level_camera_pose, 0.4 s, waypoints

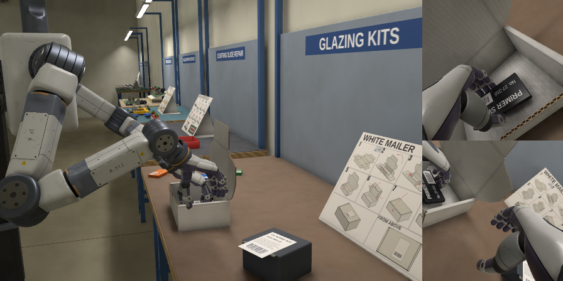R -32 337 999, 11 99 9, 76 -14 64, 73, tips 15 3 124, 21 91 125, 4 91 125, -13 91 122, -28 93 108. L -66 447 1237, 0 100 0, -100 0 -6, 49, tips 15 -13 124, 21 -78 125, 4 -78 126, -13 -78 122, -27 -74 109. Base. Camera 480, -1 18 98, 100 3 0
R492584500511599509576486564073t500500500i500500500m500500500r500500500l500500500 L483612559500600500400500494049t500500500i500500500m500500500r500500500l500500500 B500500500

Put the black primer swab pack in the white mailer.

L484615559500600500400500494035t500482497i499509499m500507499r501502499
